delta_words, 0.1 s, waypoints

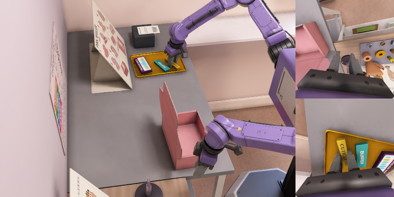R 121 1165 1533, -10 99 14, -82 0 -58, 20. L 169 1042 777, -23 97 4, -22 -1 -98, 30. Camera 1186, 0 68 74, 100 0 0

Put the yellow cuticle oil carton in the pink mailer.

R up 20 tipaway 0 close 2 L right 0 tipaway 0
